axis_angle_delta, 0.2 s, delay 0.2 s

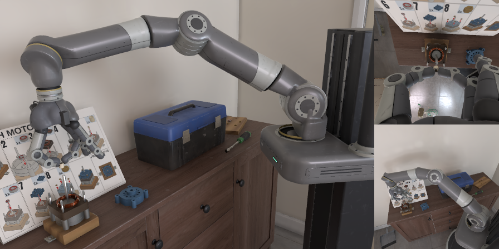R 757 107 202, 0 0 -100, -71 -71 0, 5, tips 0 -16 158, 30 95 177, 0 12 160, -30 102 174. Base. Camera 474 915 555, -7 -95 -31, -100 8 -3

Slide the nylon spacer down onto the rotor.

position: -0.2 0.0 -1.5; gripper: 0.0; thumb: 0.0 0.4 -0.2; index: 0.0 0.0 0.0; middle: 0.0 -0.8 -0.4; ring: 0.0 0.4 -0.3
base: 0.0 0.0 0.0
